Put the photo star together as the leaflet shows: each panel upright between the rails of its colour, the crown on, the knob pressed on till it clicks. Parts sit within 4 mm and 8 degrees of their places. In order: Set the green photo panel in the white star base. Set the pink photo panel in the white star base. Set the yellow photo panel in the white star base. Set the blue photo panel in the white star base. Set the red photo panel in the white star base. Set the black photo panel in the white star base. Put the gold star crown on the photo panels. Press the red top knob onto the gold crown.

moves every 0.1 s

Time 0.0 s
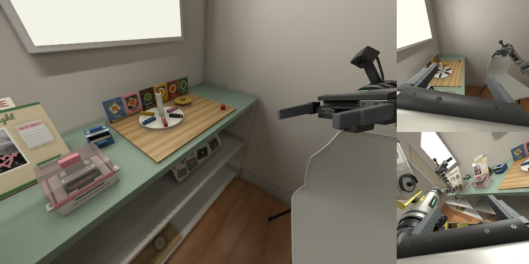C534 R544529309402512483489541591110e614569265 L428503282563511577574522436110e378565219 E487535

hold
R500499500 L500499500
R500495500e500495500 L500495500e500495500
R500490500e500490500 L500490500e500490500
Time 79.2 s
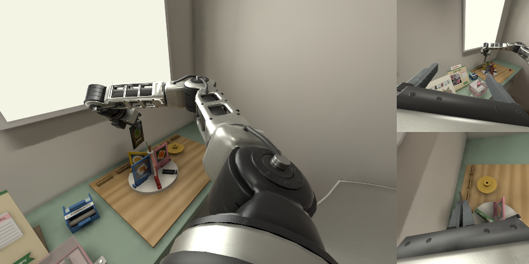C527 R437565394512574566597505477003e503523354 L416505197470511595594522527110e442567121 E430528

R507472494499483499500
R508474494500482500500e529496502
R511478492500482500500
R514484490500483500500
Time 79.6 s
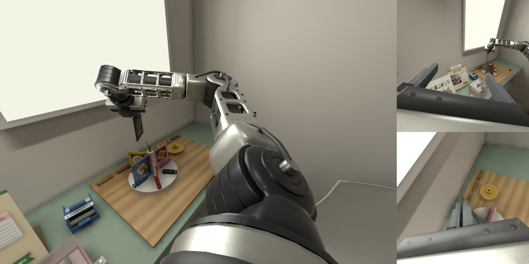C527 R441554391494574567600504505003e516522355 L416505197470511595594522527110e442567121 E430528

R519490489500483499500
R522494488500483499500
R524496487499483500500
R524498486499483499500
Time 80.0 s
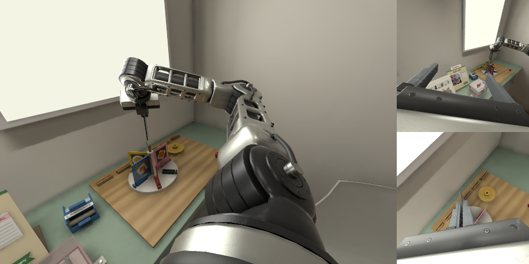C527 R450550385477574563595504531003e532529354 L416505197470511595594522527110e442567121 E430528

R524497486500483499500
R524497486500482500500
R525497486500482500500
R524498486500483499500
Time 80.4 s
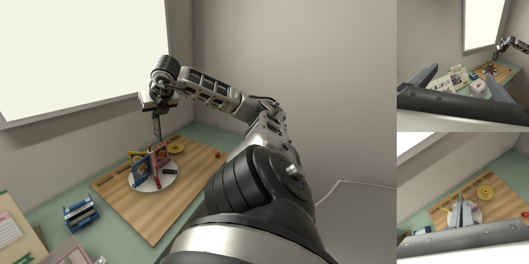C527 R461549379461574555583503556003e548540349 L416505197470511595594522527110e442567121 E430528

R521500487500483499500
R518505489500483500500e520524483
R511513491500482500500e518523483
R503521494500482500500e514517485
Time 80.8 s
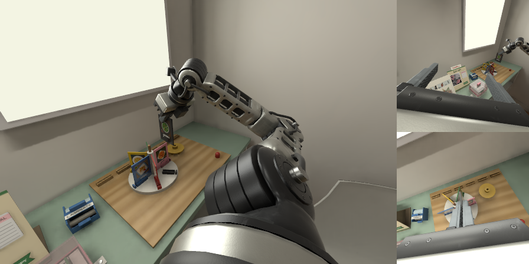C527 R469552374448574543565502576003e557550341 L416506197470511595594522527110e442567121 E430528

R498526496500482499500e512513487
R495529497500482499500e510511489
R494530498500482500500e508509490
R495531498500483500500e507508491
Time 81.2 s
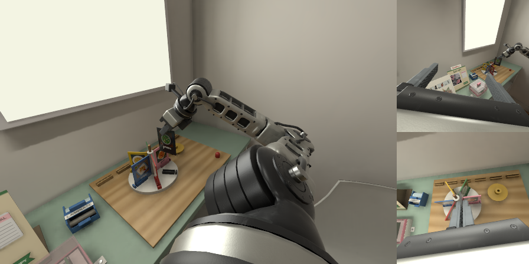C527 R467564372439574527542501591003e562555336 L416506197470511595594522527110e442567121 E430528

R495530497501483500500e505506493
R495530497501482500500e502505496
R496528498500483500500e501504498
R496525498500486500500e499503500
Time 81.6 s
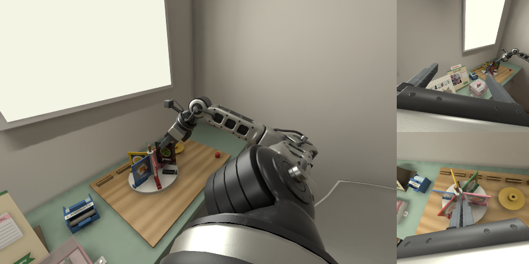C527 R465577371434574511517501599003e563557334 L416506197470511595594522527110e442567121 E430528

R497518498501490500500
R498510499501493500500
R499505500
hold
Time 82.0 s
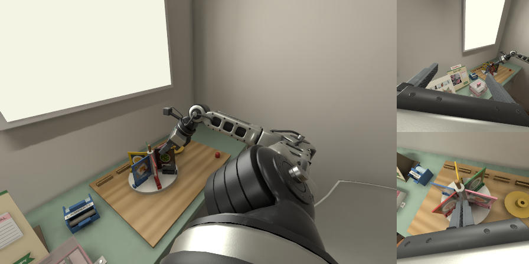C527 R464583371433574504506500600003e563558334 L416506197470511595594522527110e442567121 E430528

hold
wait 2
R499501500
R498503500
R497505500
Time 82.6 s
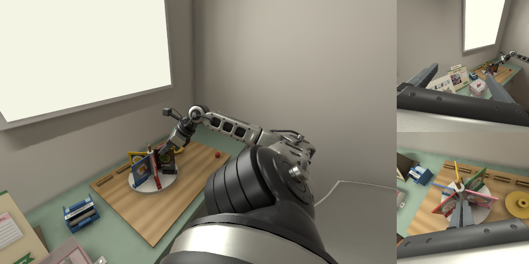C527 R463584371433574504506500600003e562557335 L416506197470511595594522527110e442567121 E430528

R498508500
R500509500
R501508500
R500506500
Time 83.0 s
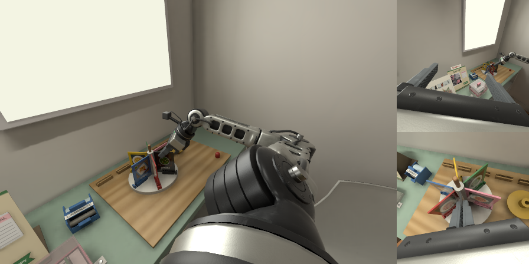C527 R463587371433574504506500600003e563557334 L416506197470511595594522527110e442567121 E430528

R500503500500499500500
hold
hold
R500500500500500500519
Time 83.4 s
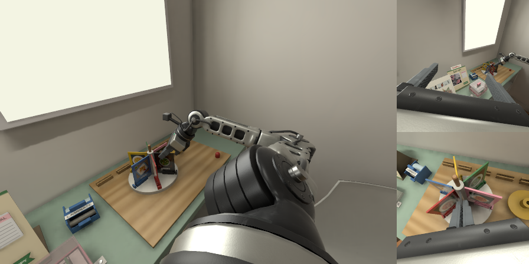C527 R463588371433574504505500600003e563557335 L416506197470511595594522527110e442567121 E430528

hold
hold
hold
R500499500
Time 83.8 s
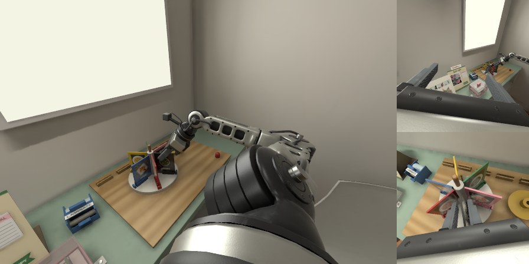C527 R463588371433574504505500600022e563557334 L416506197470511595594522527110e442567121 E430528

R500496500
R501491500
R502485501500501500500e498501501
R503480505501502500528
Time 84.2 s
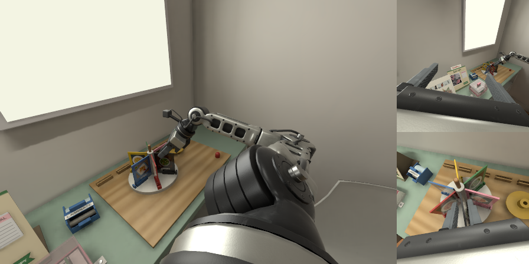C527 R463584371433574504506500600022e562557335 L416506197470511595594522527110e442567121 E430528

R505482514501504501500
R507489525500507503500
R509498538501511505500e499504499
R510505547502514505500e497506500
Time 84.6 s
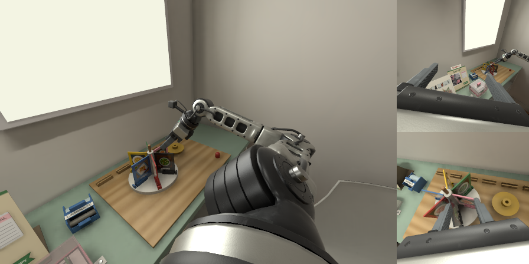C527 R467579382431571512517499599050e562557335 L416506197470511595594522527110e442567121 E430528

R511508551502516505500e496504502
R511510551501516506500e495502503
R509514548502516506500e494503503
R506518542503515505500e494502504
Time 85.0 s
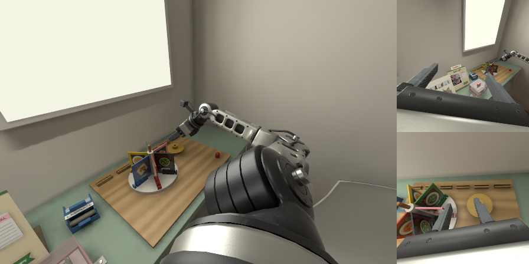C527 R471584404430565530540500592050e560559336 L416506197470511595594522527110e442567121 E430528

R500523531503514505500e494504503
R495527521502513504500e494505502
R495523512502510503500
R496516506502506502500
